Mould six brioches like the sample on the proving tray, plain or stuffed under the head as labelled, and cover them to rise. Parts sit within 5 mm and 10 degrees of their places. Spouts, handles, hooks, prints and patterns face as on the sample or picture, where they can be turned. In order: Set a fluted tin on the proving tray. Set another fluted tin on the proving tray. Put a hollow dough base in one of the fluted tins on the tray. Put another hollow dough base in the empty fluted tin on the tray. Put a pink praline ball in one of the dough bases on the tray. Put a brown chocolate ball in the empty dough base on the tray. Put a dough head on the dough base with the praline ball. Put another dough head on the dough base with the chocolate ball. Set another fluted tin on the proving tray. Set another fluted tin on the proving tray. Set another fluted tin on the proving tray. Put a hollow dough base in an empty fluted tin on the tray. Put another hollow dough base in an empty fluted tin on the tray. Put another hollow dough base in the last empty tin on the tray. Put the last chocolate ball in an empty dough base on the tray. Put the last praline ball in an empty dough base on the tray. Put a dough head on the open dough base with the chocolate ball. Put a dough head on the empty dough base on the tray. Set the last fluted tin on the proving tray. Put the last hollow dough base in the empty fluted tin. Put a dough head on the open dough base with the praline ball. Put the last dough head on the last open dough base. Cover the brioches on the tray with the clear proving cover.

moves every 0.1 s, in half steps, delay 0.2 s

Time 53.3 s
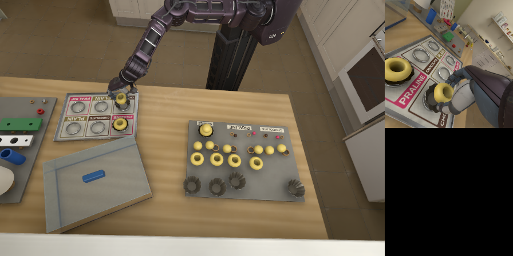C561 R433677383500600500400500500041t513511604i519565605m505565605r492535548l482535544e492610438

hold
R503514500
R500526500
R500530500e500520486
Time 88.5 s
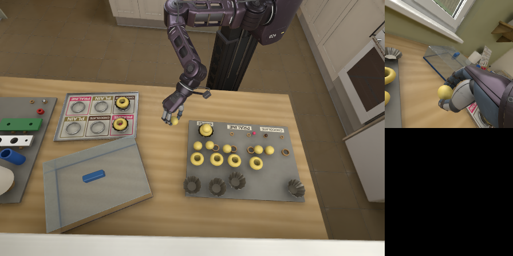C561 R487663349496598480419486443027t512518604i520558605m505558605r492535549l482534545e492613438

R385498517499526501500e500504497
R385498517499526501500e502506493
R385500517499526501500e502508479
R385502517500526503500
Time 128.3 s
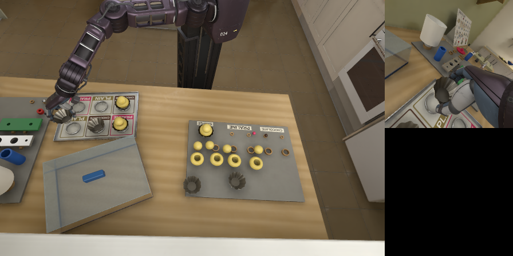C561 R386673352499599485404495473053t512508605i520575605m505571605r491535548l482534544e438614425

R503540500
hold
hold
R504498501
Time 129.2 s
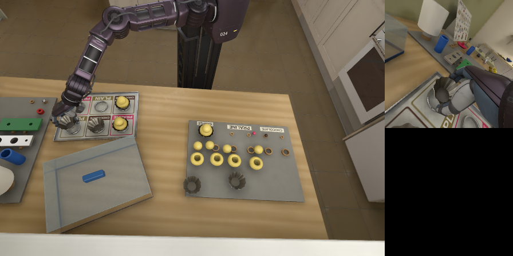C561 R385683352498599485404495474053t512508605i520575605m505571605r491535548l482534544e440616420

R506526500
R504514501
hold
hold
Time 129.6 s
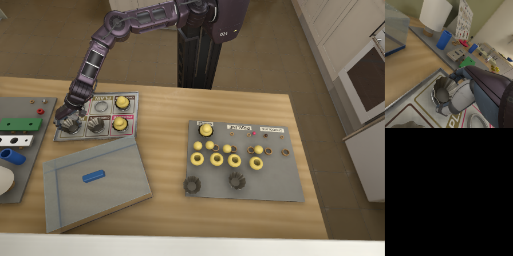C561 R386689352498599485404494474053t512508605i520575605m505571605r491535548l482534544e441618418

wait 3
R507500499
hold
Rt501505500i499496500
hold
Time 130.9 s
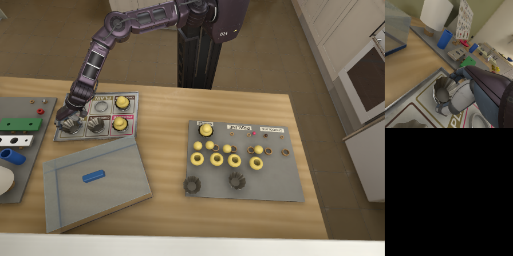C561 R386689351498599485404494474055t513507605i520576605m505572605r491535548l482534544e441618417

Rt500487499i500508500m500513500l500499503
Rr500498503
Rt500495500i500502500r500499505l501498503
Rt500498500l501499503
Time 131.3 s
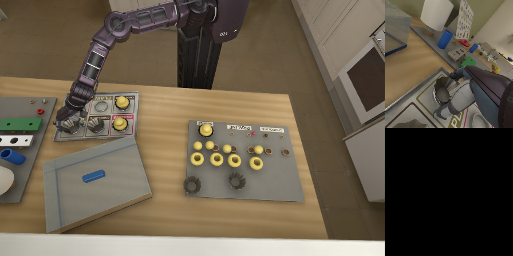C561 R386689351498599485404495474077t512495604i520585605m505585605r491534550l482534546e441618417

hold
R504484501r500500502
R504454501l500500501
R508422500500498500500l500500501
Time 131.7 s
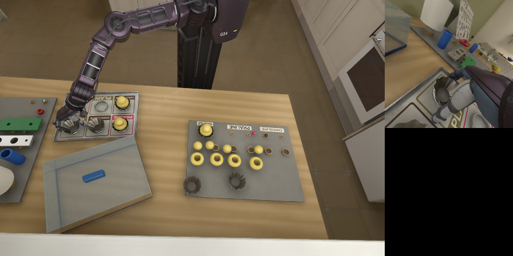C561 R386688351498599486404495474081t512493604i520586605m505586605r491534554l482533549e441617418

R517398495500492500500e484482544
R538400485500484500500
R568426470503478500500
R594456456504472501500
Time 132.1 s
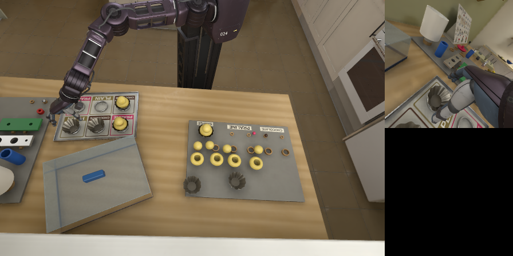C561 R389671350499599485405495470081t512493604i520586605m505586605r492534555l482533550e438614426

R610480446504470501500
R614494445503472503500
R614500445503472503500
R612500446503472500500
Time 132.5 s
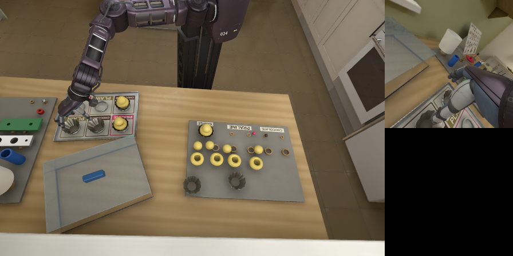C561 R409666341500599488412494452081t512493604i520586605m505586605r492534555l482533550e438612425

R614500448503472500500
R612500449504472501500
R614500448504470501500
R611500448504470501500
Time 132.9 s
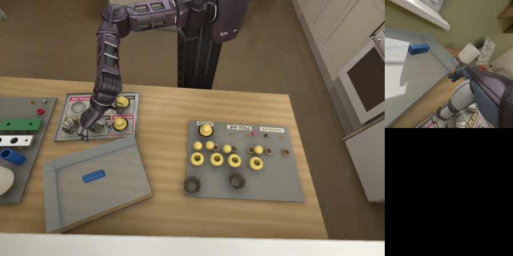C561 R431666331501600490423494436081t512493604i520586605m505586605r492534555l482533550e441614418

R611498448503472500500
R612498446501472501500
R612498446501472501500
R614500448503472503500
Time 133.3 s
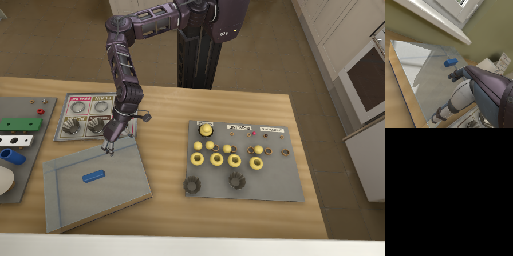C561 R452666320502600493437496422081t512493604i520586605m505586605r492534555l482533550e447617407

R612500449504472501500e549508438
R611498450504472501500e556506440
R610496449501472501500
R612500449501472501500
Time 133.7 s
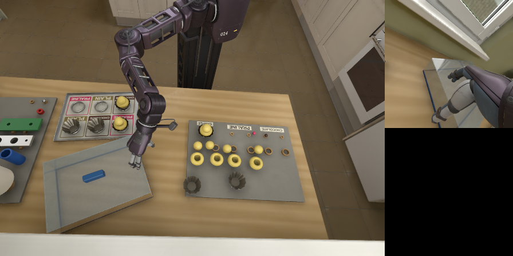C561 R472666311501600496451497413081t512493604i520586605m505586605r492534555l482533550e454620398

R611500448503472500500
R612500449504472501500
R612502449503472503500
R601516455501474501500
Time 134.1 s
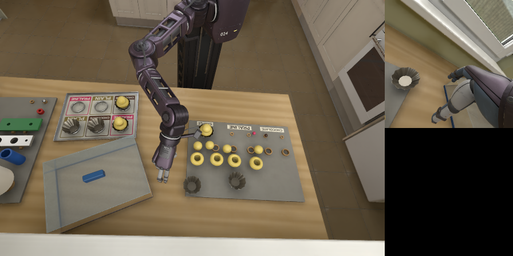C561 R496666299501600499471499404081t512493604i520586605m505586605r492534555l482533550e471622383

R578542466501478501500
R547558479500486500500
R523558492
R506540500
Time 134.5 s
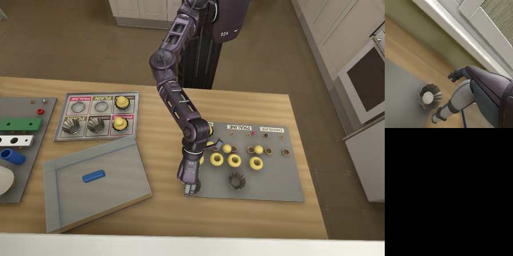C561 R512673292500600501486501401081t512493604i520586605m505586605r492534555l482533550e487625377

R500520503
hold
hold
hold
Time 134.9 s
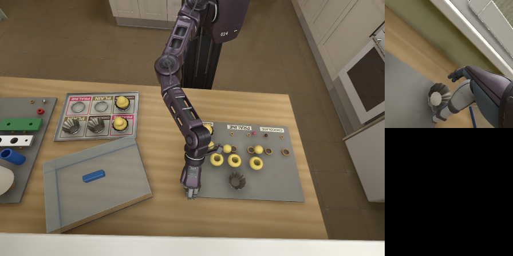C561 R513679291500600500486500401081t512493604i520586605m505586605r492534555l482533550e488628377

hold
hold
R499496504
hold
R499496504
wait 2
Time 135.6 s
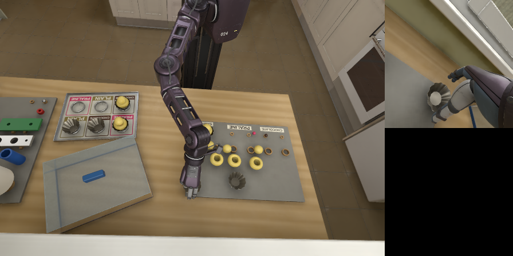C561 R512678292500600500486500401081t512493604i520586605m505586605r492534555l482533550e488627377

R500514503
R500532503
R500542503
R500536503
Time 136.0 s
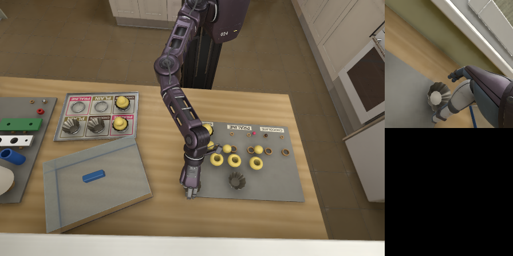C561 R512681292500600500486500401081t512493604i520586605m505586605r492534555l482533550e488629377

R503520503
hold
R500500503
hold
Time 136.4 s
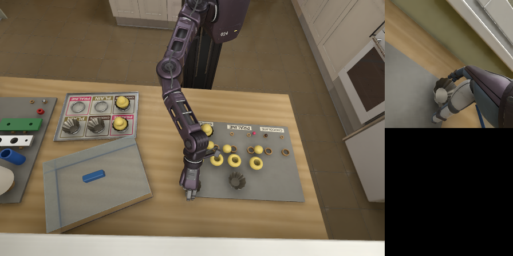C561 R512686292500600500486500401081t512493604i520586605m505586605r492534555l482533550e489631377

R500498503
R501484504
R501462504
R500452503
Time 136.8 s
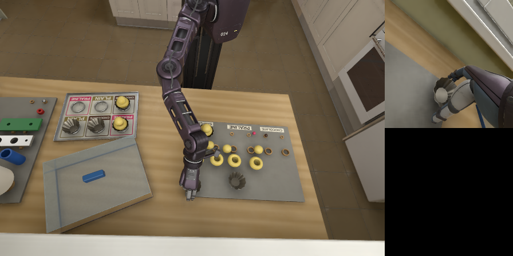C561 R512686292500600500486500401081t512493604i520586605m505586605r492534555l482533550e489631377

R500460503
R500476503
R501488501
hold
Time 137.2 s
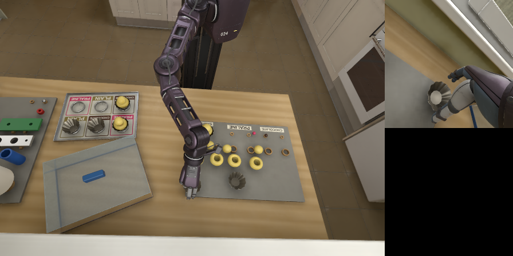C561 R512679292500600500486500401081t512493604i520586605m505586605r492534555l482533550e487628377

hold
hold
R501516504
R501532504
R500540503
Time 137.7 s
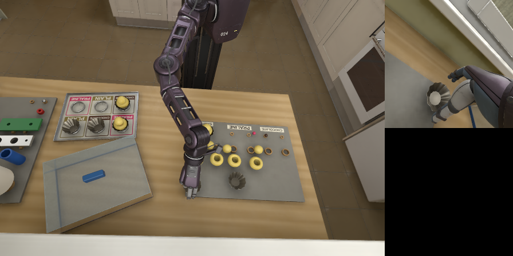C561 R512678292500600500486500401081t512493604i520586605m505586605r492534555l482533550e488628377

R500536503
R500522503
hold
hold
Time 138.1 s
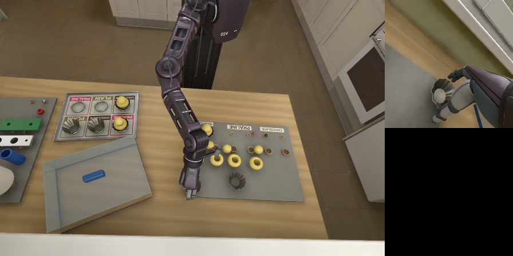C561 R512685292500600500486500401081t512493604i520586605m505586605r492534555l482533550e489630377

R503498503
hold
R503486503
R500462503
R500450503
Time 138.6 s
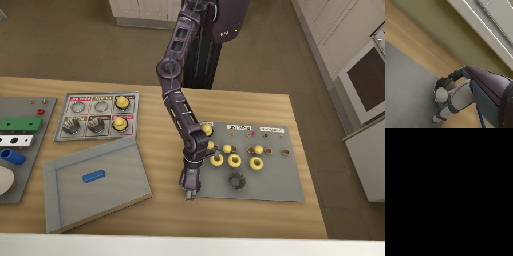C561 R512686292500600500486500401081t512493604i520586605m505586605r492534555l482533550e489631377

R500458503
R500476503
hold
hold
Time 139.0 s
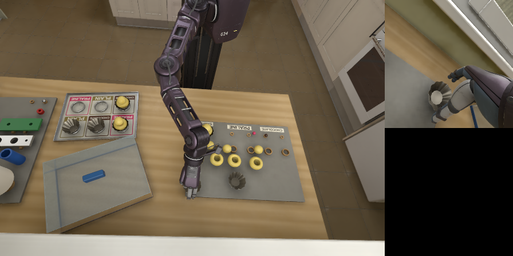C561 R512679292500600500486500401081t512493604i520586605m505586605r492534555l482533550e487628377

R503498503
hold
hold
hold
R500516503
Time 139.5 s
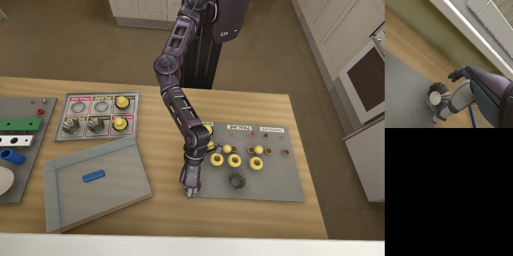C561 R512678292500600500486500401081t512493604i520586605m505586605r492534555l482533550e487627377

R500532503
R500540503
R500536503
R501522504
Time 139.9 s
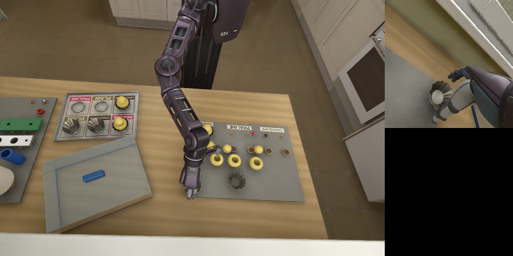C561 R512683292500600500486500401081t512493604i520586605m505586605r492534555l482533550e488630377

hold
hold
hold
Rt500513500i500488500m500487500
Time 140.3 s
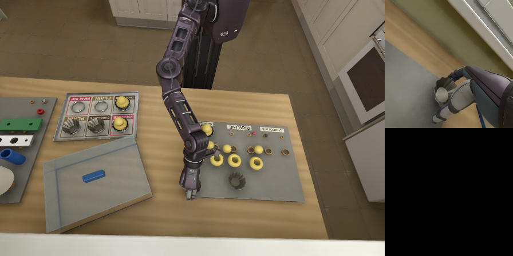C561 R512687292500600500486500401081t512493604i520586605m505586605r492534555l482533550e489631377

hold
Rt500511500i500489500m500488500
Rt500510500i500490500m500490500
Rt500502500i500499500m501500500
Rt501507500i499499500m500499500r500500498l500501498
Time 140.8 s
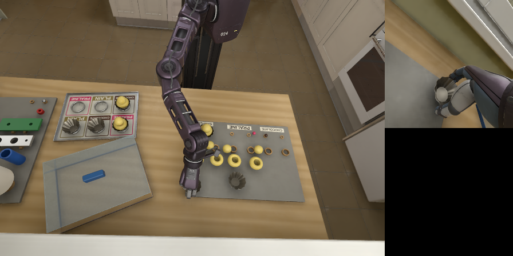C561 R512687292500600500486500401057t513504604i520574605m505573605r492534555l482533550e489631377

R501480501l501500498
R501450501t500509500i499496500m500496500r500500497l501500498
R497418506500502500500i500494500l501500498
R489398511500508500500m500495499r500500498
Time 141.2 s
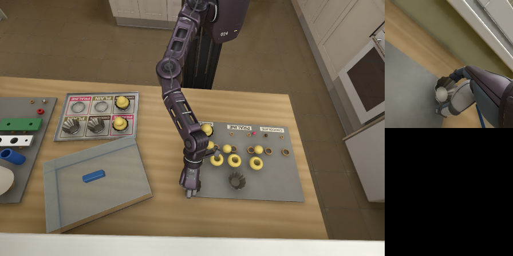C561 R512684292500600500486500401055t513506604i520575605m505573605r492534553l482533548e488629377

R467402526500516500500r500500498l500500498
R439426546500522500500
R414456561501526501500r500500498l500500498
R403480567500528500500
